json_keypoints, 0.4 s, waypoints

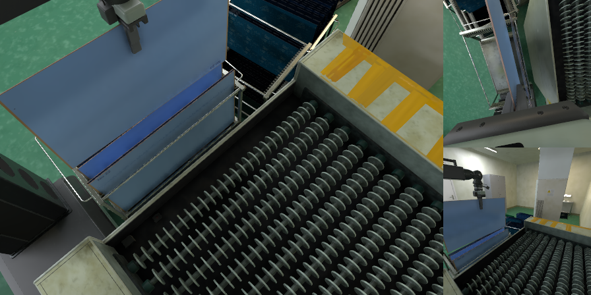R 119 661 1137, -1 -6 -100, 100 0 0, 2. Camera 663 463 1737, -31 26 -91, 68 73 -2
{"arm": {"points": [120.1, 667.9, 1256.6, 108.7, 661.2, 1136.9, 130.2, 661.1, 1136.8]}}

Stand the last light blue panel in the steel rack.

{"arm": {"points": [120.3, 668.2, 1156.9, 108.1, 661.7, 1037.1, 131.4, 661.6, 1037.0]}}
